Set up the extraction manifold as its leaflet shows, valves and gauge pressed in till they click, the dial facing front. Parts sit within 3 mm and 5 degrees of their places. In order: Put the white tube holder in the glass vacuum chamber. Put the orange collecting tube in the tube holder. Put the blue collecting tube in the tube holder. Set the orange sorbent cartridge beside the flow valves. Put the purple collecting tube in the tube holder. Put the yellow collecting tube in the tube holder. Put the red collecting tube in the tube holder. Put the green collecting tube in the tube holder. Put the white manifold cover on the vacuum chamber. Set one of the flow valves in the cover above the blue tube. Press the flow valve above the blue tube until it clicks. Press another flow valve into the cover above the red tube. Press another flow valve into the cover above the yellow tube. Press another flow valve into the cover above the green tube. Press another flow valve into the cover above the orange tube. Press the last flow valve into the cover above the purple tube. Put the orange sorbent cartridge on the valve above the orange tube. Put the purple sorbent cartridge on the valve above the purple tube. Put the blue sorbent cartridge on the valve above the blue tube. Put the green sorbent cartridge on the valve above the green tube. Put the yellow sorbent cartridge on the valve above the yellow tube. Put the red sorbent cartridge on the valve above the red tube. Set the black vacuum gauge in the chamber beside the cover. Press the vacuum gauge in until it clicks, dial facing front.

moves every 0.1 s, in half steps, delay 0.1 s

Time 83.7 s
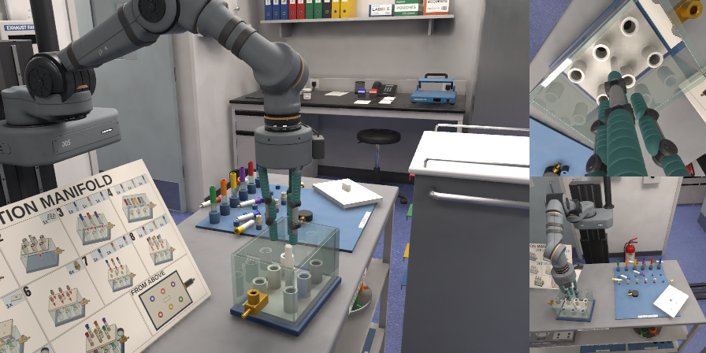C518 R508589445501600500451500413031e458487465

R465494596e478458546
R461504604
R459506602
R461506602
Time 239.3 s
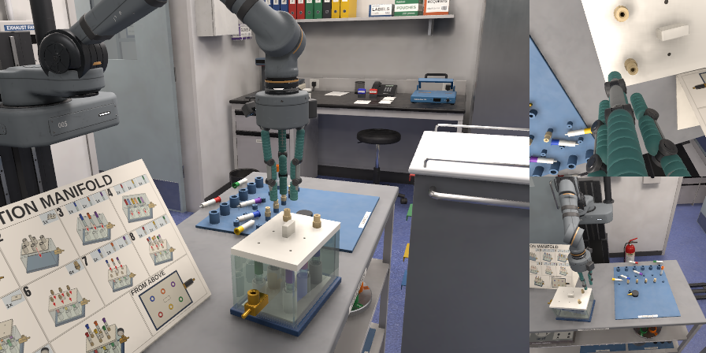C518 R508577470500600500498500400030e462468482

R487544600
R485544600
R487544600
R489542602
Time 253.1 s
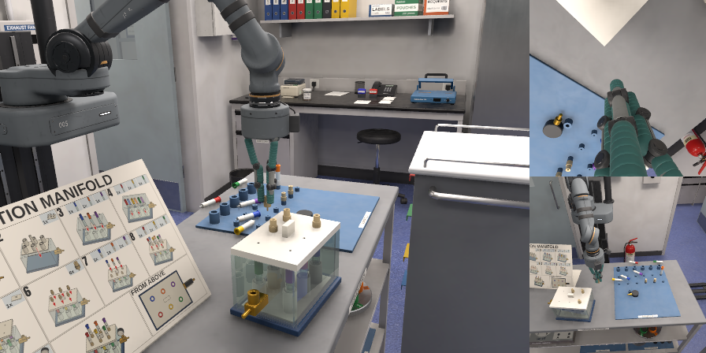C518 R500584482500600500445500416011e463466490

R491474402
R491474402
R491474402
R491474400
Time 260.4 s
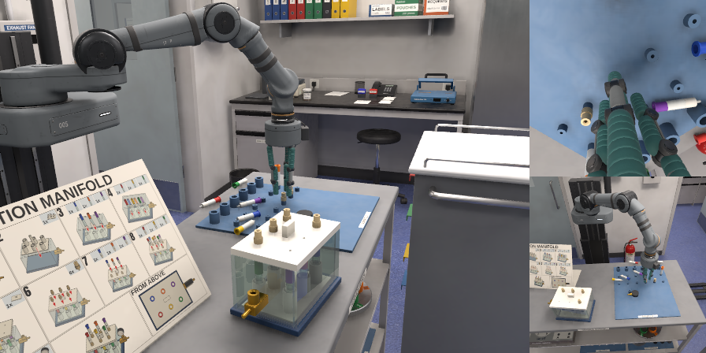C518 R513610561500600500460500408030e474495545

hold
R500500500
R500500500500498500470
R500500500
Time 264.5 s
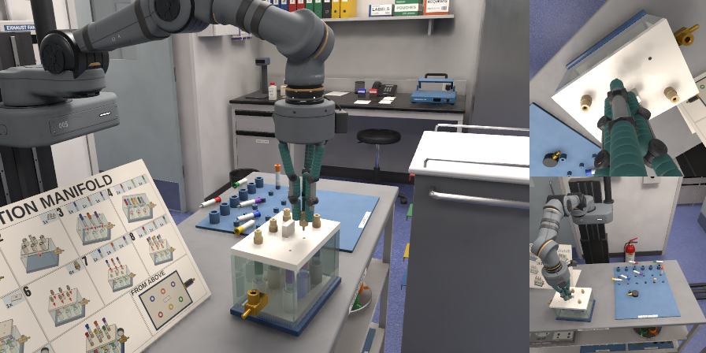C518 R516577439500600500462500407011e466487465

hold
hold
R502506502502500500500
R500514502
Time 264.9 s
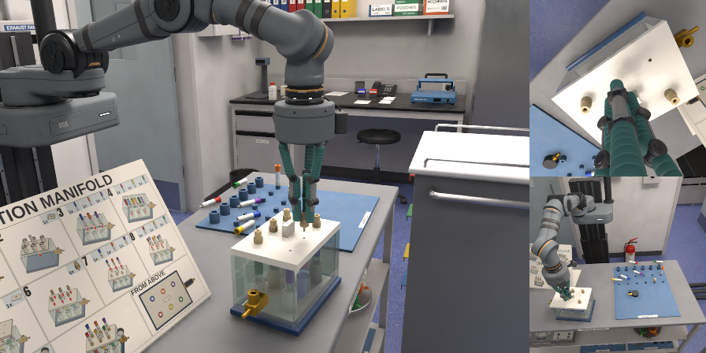C518 R516577439500600500462500407011e465487465

R500518500
R500518500
R500518500
R500520500
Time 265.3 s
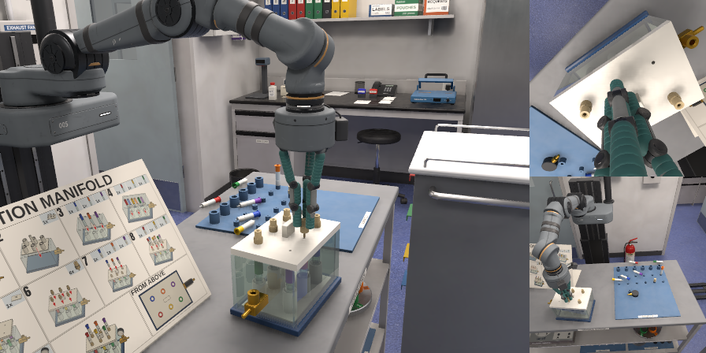C518 R516580439500600500462500407011e466489465

R502520500
R500518500
R500524500
R500530500
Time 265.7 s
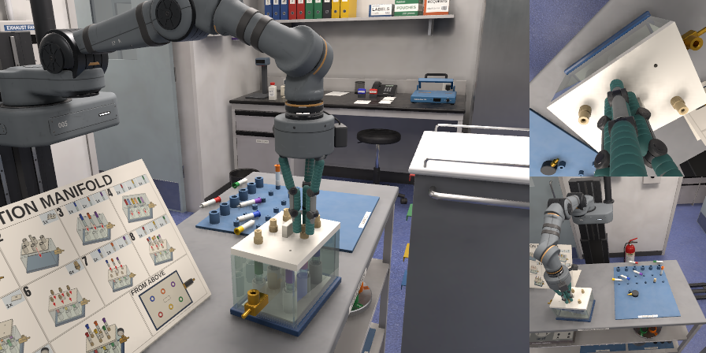C518 R516582439500600500462500407011e466491464

R500530500502500502500
R502526500
R502514500
R502502500
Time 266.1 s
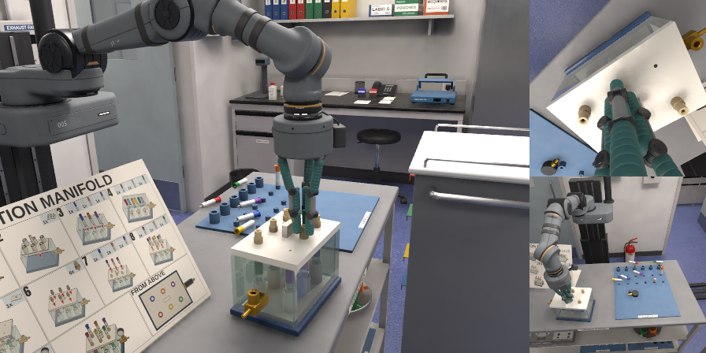C518 R516583439501600501462501408011e466491464

R502500500
hold
hold
R500500500500500500510
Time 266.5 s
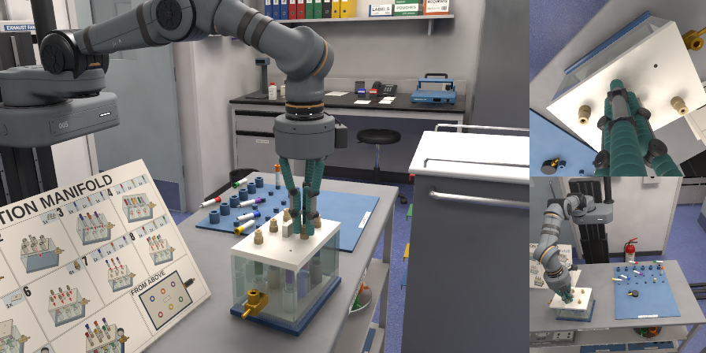C518 R516583439500600501462501408011e466491464

R500500500500500500509
hold
hold
hold
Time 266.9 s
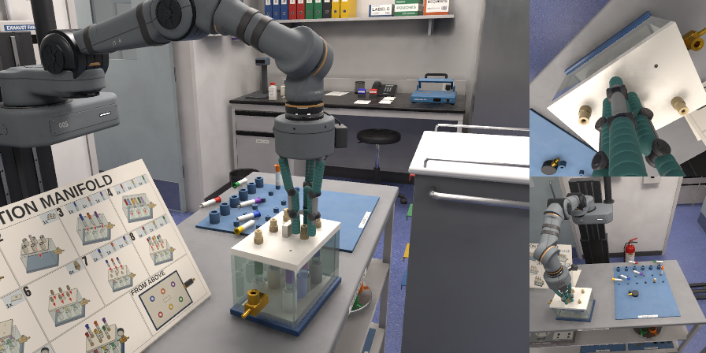C518 R516583439501600501462501408020e466490464

R500500500
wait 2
R500470502
R500440508500500500510
R500438534
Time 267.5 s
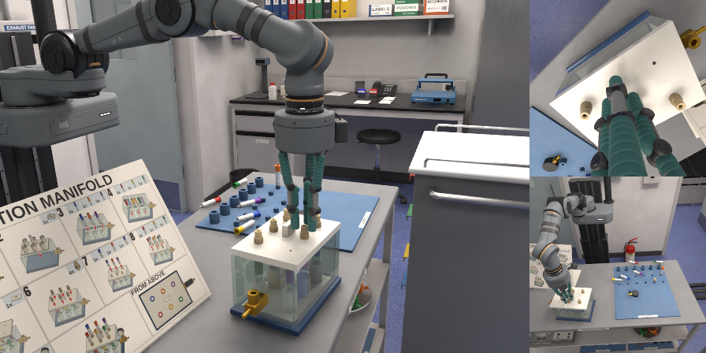C518 R516580439501600501462501408020e466489464

R500456562
R501486586
R501514598
R501528602
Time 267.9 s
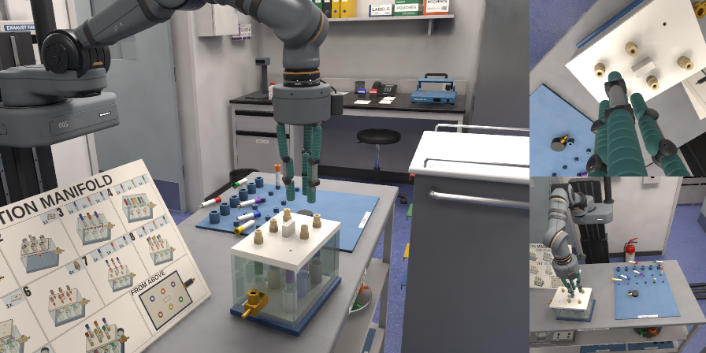C518 R517571454501600501462501408030e464477472

R501528598
R501526600
R501528600
R501528600
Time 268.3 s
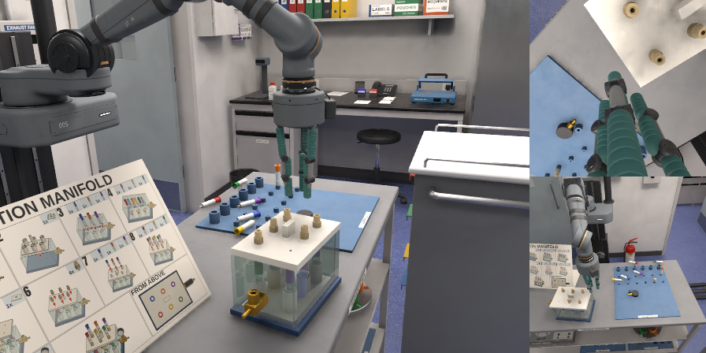C518 R517578476501600501462501408030e467473485

R501528600
R503526600
R501526600
R501528600500500500500
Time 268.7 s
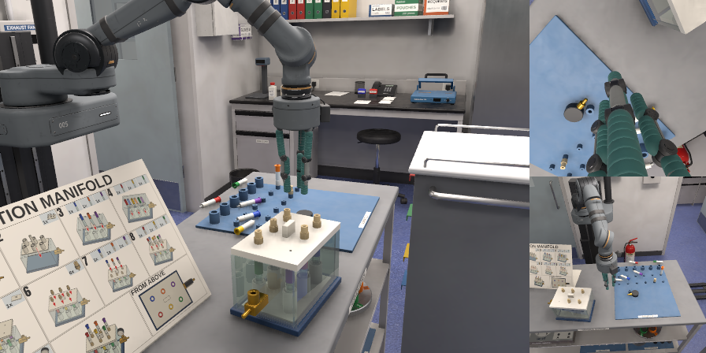C518 R517583495500600501462501408030e470474499

R501528600
R503528600
R503526600500500500500
R501528600
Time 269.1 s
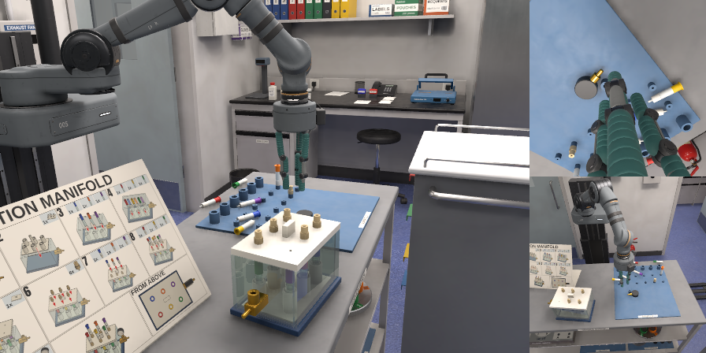C518 R518589517500600500462500408030e473477513

R501528600
R501528600
R501526600
R503526600
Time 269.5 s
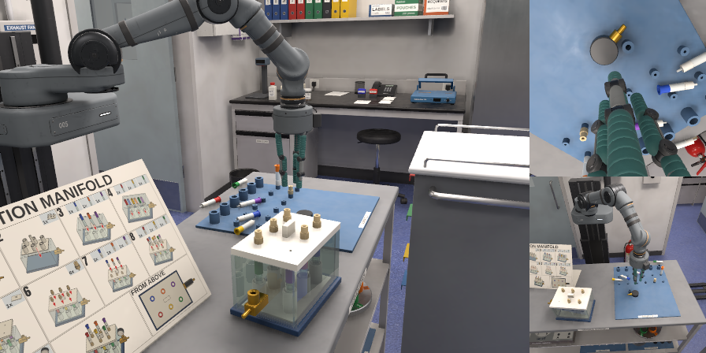C518 R518595539500600500462500408030e474483529

R503528600
R501528598
R501528596
R503524584
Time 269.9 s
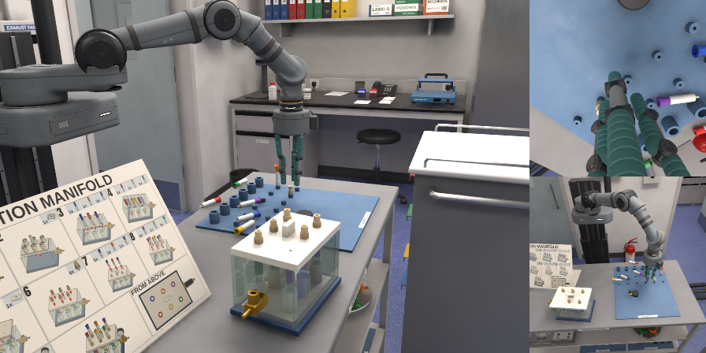C518 R519602564500600500462500408030e474493544

R501518566
R502510534
R502502510
hold
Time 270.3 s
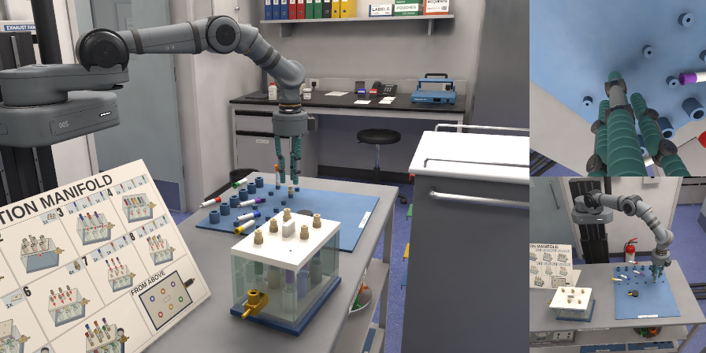C518 R519606575500600500462500408030e473501554

hold
R500514500
R500528502
R500530500
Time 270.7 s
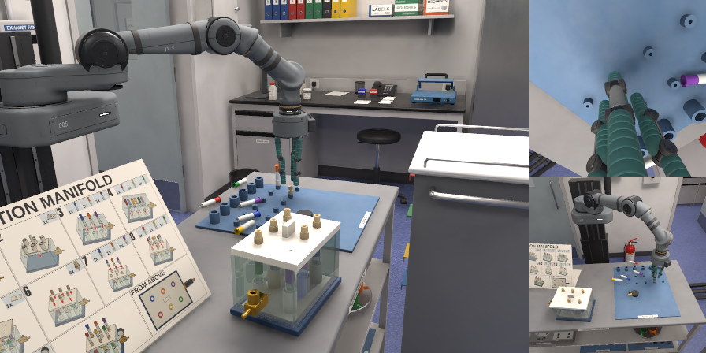C518 R519606575500600500462500408030e473502554

R500524500
R500514498
hold
hold
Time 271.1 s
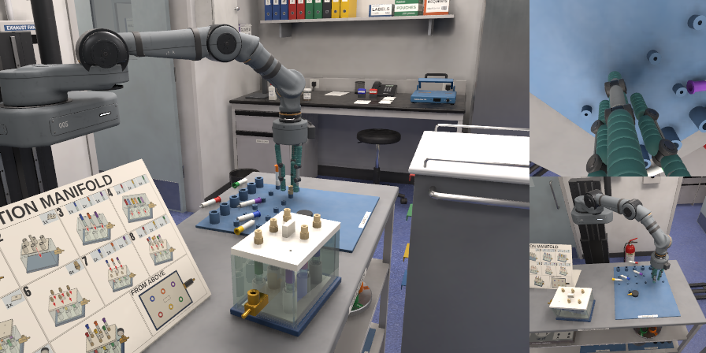C518 R519612575500600500462500408030e473506554

R502500500500500500470
hold
hold
hold
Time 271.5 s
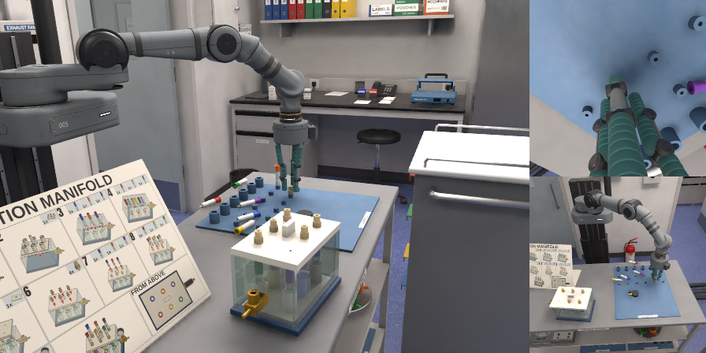C518 R519612575500600500462500408021e473507554

hold
hold
hold
hold
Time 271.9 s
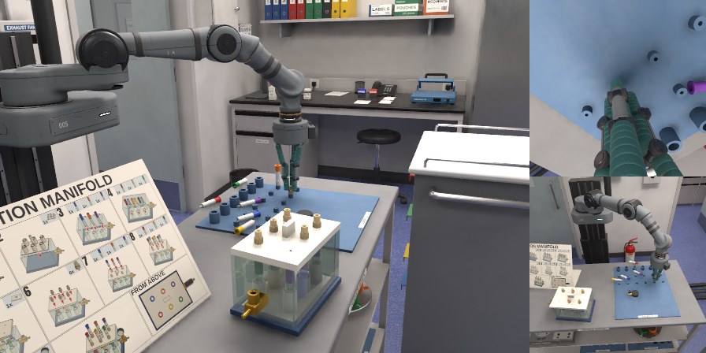C518 R519612575500600500462500408011e473507554

hold
hold
R500464498
R498428494
R496410474
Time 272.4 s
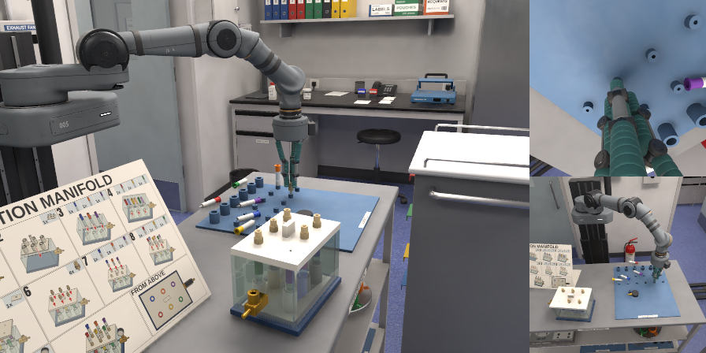C518 R519609575500600500462500408011e473504554

R494412452
R495428426e494430440
R493452408
R493470394
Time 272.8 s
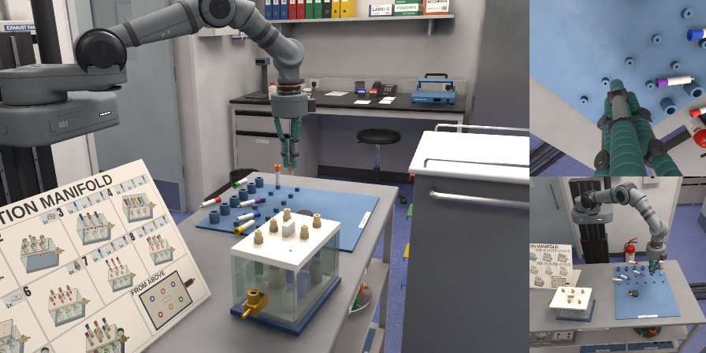C518 R518591566501600500462501408011e471486545

R493478392
R491480394
R491482394
R493482392
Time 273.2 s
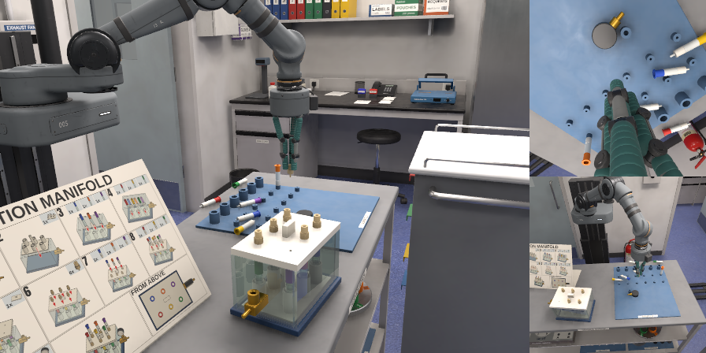C518 R517584540501600501462501408011e470476529

R493482392
R493482392
R493482394
R493482394
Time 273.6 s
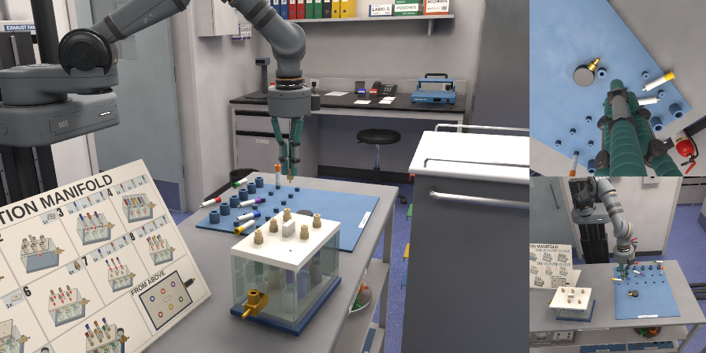C518 R515580516501600501462501408011e469471513

R493484394
R495482394
R495482392498500500500
R493482392
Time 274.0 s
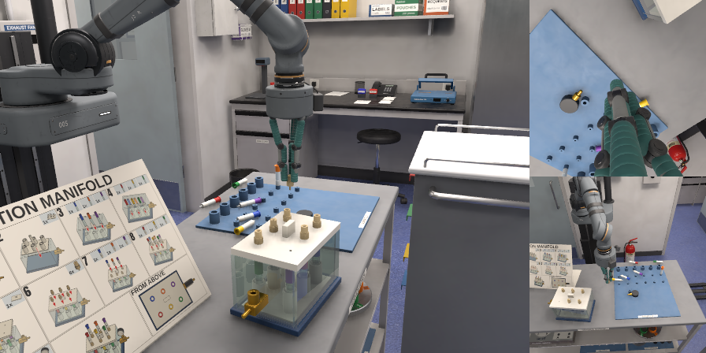C518 R513576492500600500462500408011e466468498

R493482394
R495482394
R493482394
R493484394
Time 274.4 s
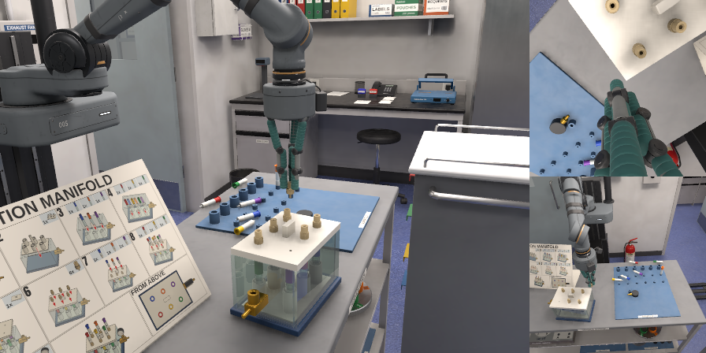C518 R512572469500600500462500407011e463468484

R493482394
R493482392
R495486392
R495498396
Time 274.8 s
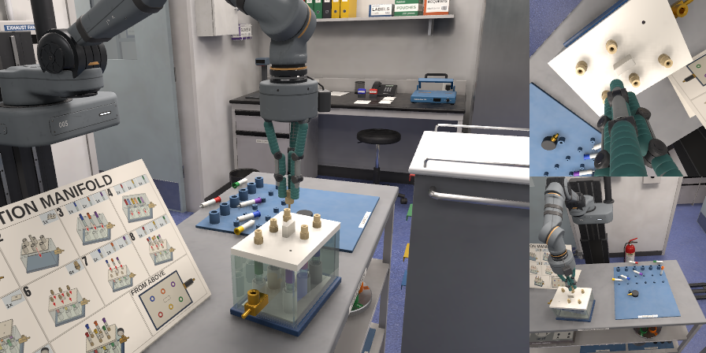C518 R510568445500600500462500408011e460472470

R495514404
R497538434
R500552466
R504536490
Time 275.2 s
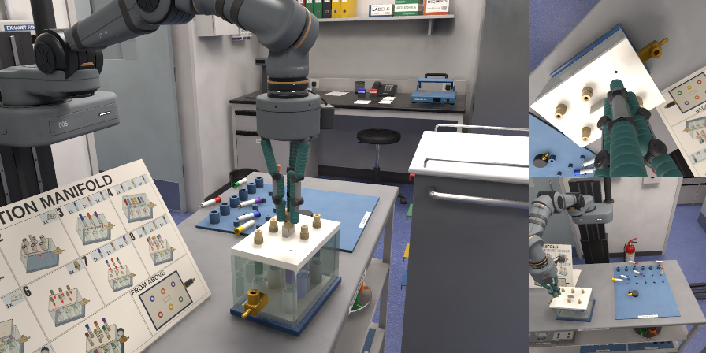C518 R509572429500600501462501408011e460483458

R502512500
hold
hold
R502506498
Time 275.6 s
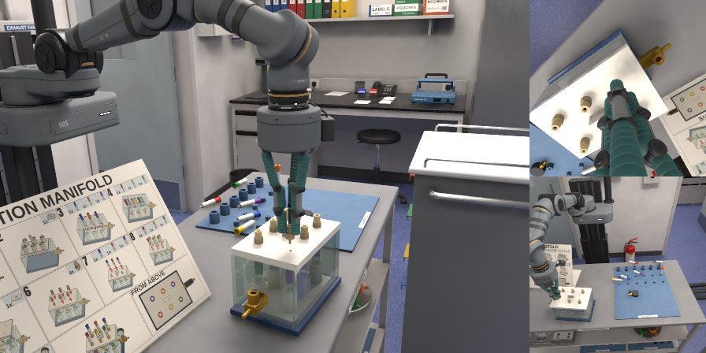C518 R509577427500600500462500408011e461486457

R502512500500500498500
R500516500
R500518500
R500520500
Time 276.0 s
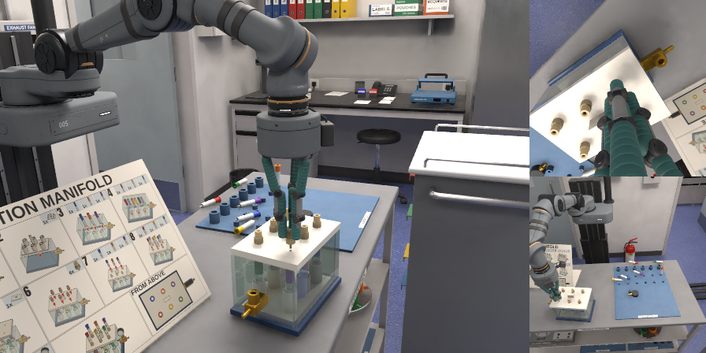C518 R509579427501600500462500408011e461486457

R502520500
R502518500
R500518500
R500524500
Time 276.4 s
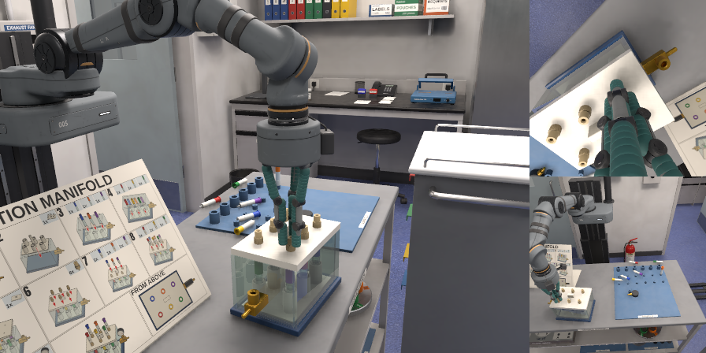C518 R509582427501600500462500408011e461489457

R500530500
hold
hold
R500514500
R500502500
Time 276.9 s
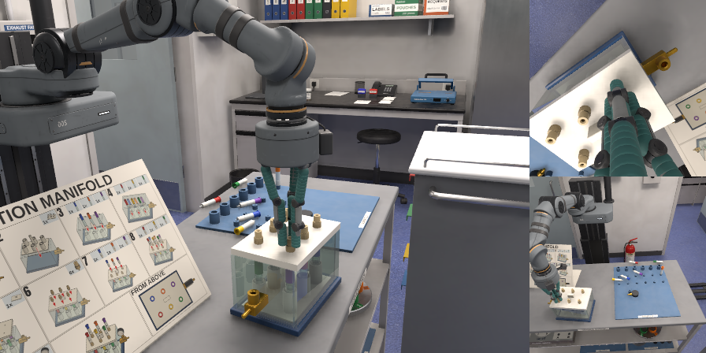C518 R509583427502600499462500408011e461489457

R500500500
hold
hold
R500500500500500500510
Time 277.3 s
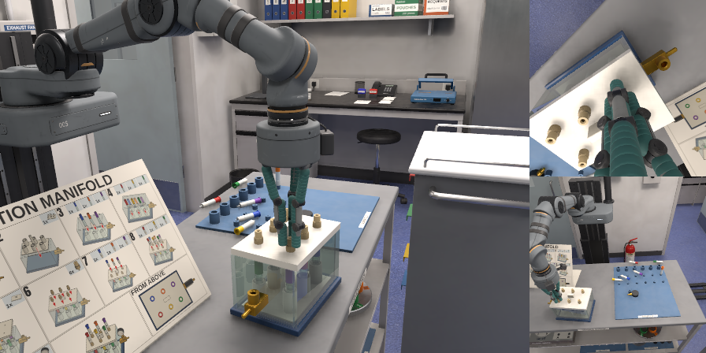C518 R509583427501600499462500408011e461488457

R500500500500500500509
hold
hold
hold
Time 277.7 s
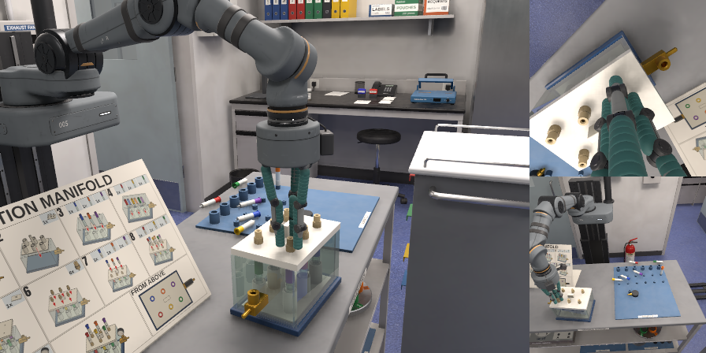C518 R509583427501600499462500408020e461488457

hold
R500468504
R500442516500500500514
R500452550
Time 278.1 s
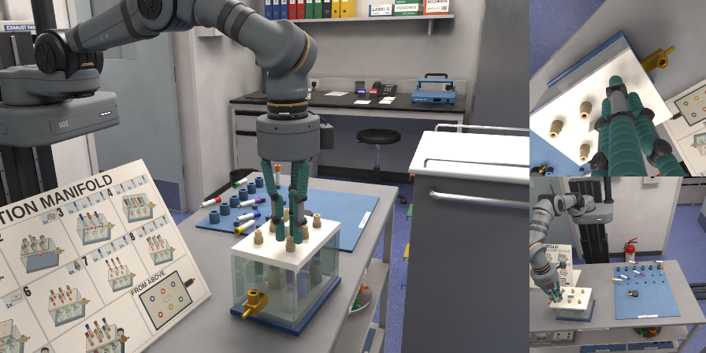C518 R509578428502600499462500408020e461486457

R499482586
R501500606
R501508606
R499510606
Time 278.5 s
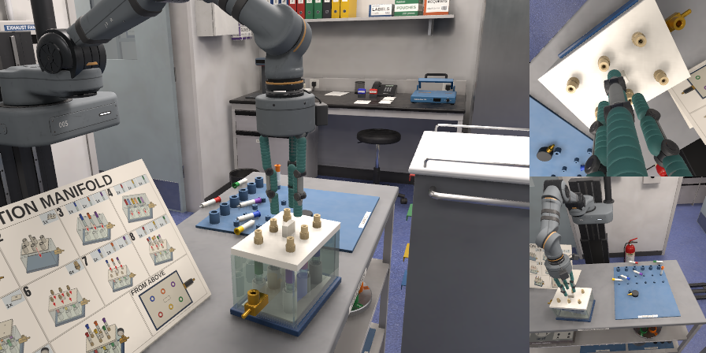C518 R509574446502600499462500408034e460474467

R499510606502500502500
R499510606
R501512606
R501512606
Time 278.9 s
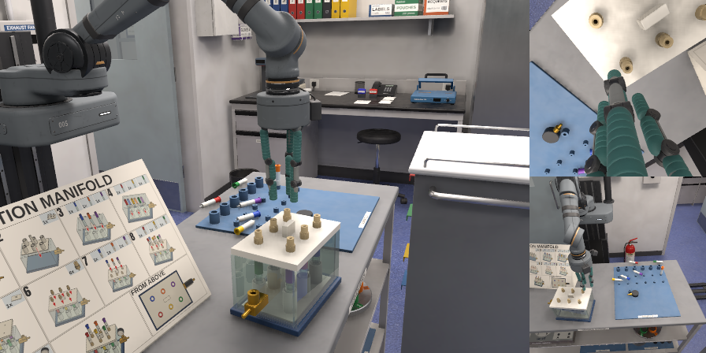C518 R509577470501600499462500408034e462468481

R499510606
R499510608
R499512606
R499512606
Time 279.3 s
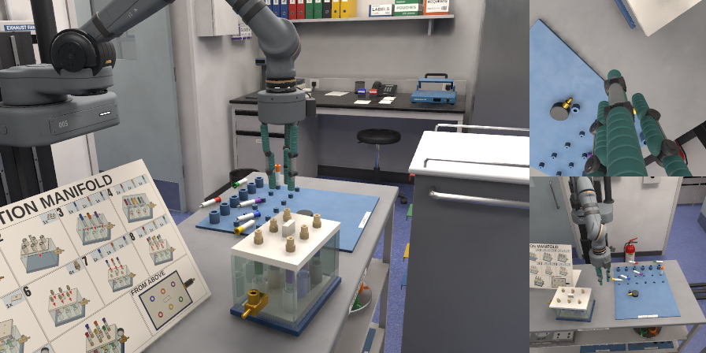C518 R510579493501600499462500408034e464466495

R501510606
R499510606
R499512606e505514564
R499512606
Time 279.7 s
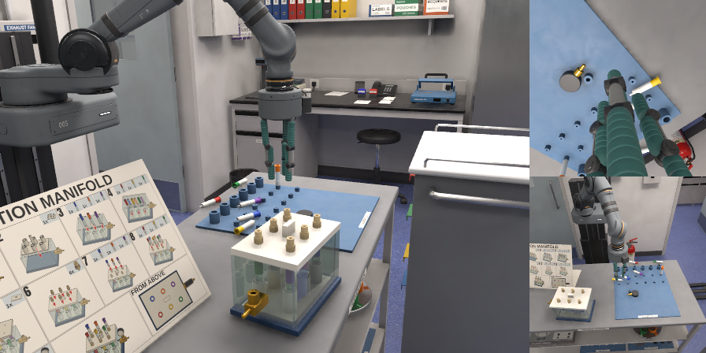C518 R510581513501600499462500408034e466466511

R501510604
R501510606
R499512608
R501510608
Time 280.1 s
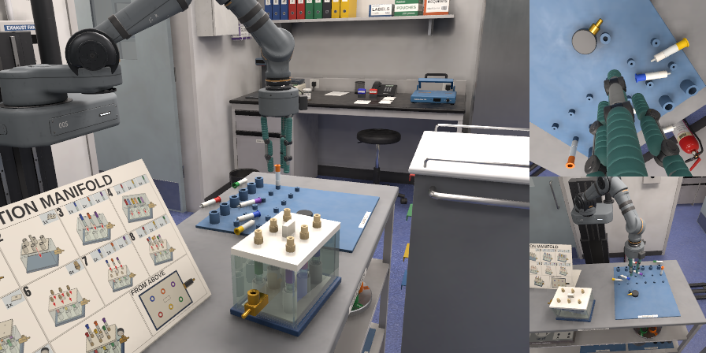C518 R510584540501600499462500408034e467470526

R501510606
R501510604
R501512604
R501512606502500500500
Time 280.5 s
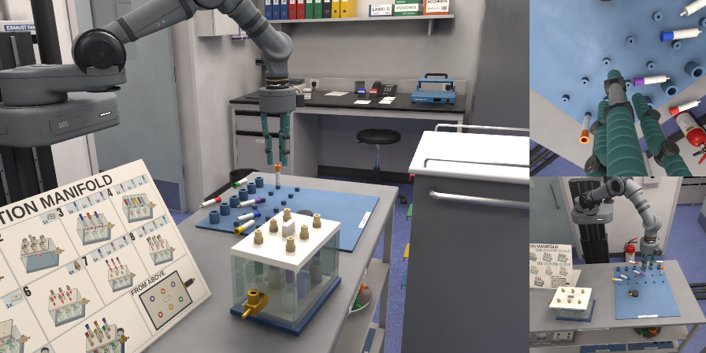C518 R510586563500600499462500408034e467475542

R499510608
R501510606
R501514600
R501528576
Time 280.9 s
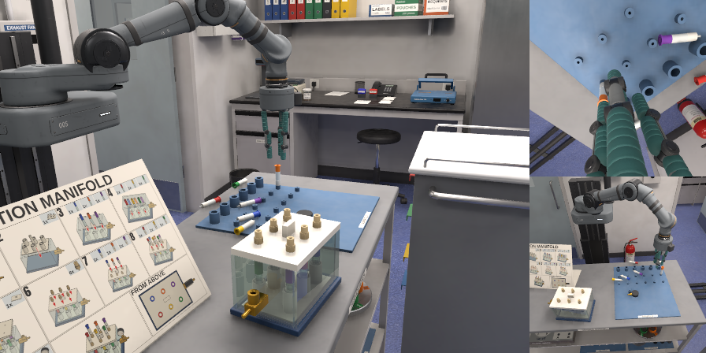C518 R510588584500600500462500408034e466484558

R502538548
R502528520
R502510506
hold
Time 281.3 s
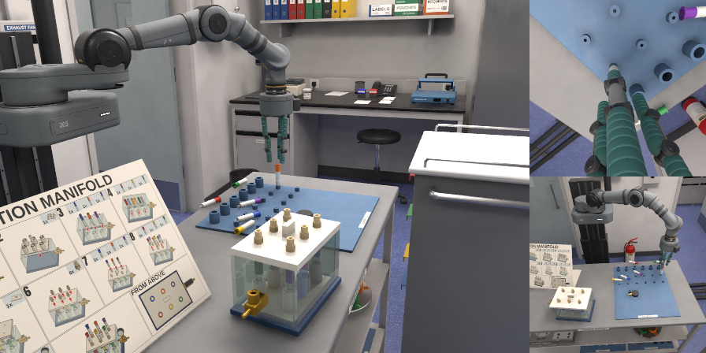C518 R510595596500600499462499408034e466494567

hold
R502514500
R502530498
R502534498
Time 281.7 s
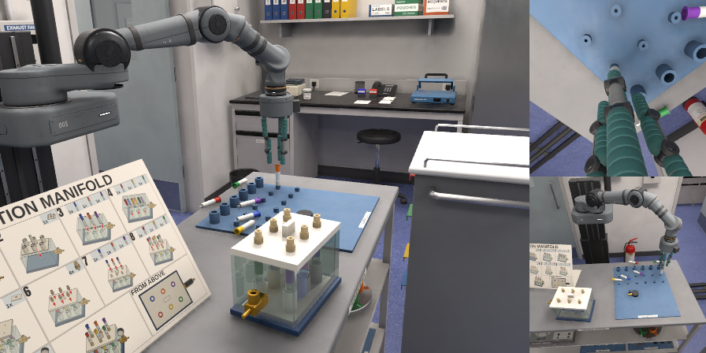C518 R510597596500600500462500408034e466495567

R500530500
R500516500
R500504500
R500500500
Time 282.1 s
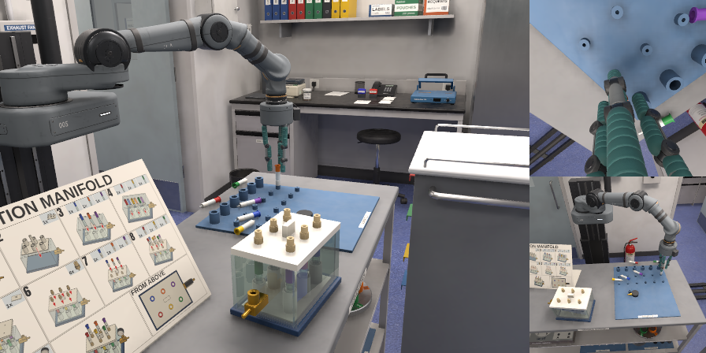C518 R510602596500600500462500408034e467500567

R500500500500500500476
R500500500
hold
hold
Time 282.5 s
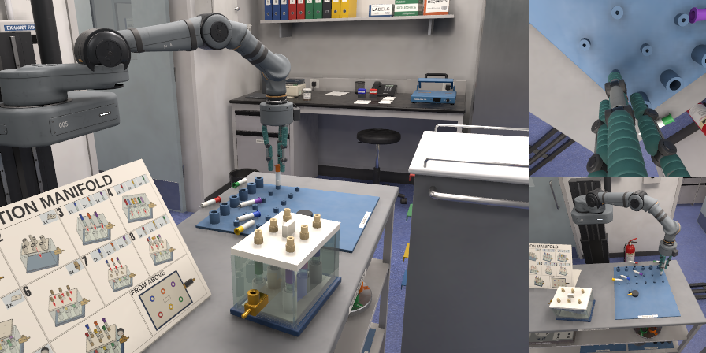C518 R510602595500600500462500408029e467499567

hold
hold
hold
hold
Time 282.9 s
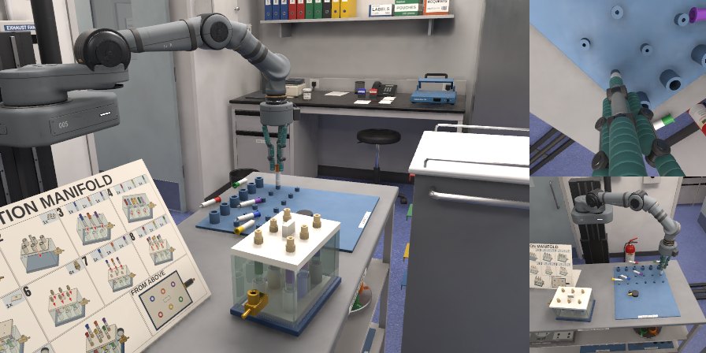C518 R510602595500600500462500408017e466499567

hold
hold
R500470496
R502442486
R502440452
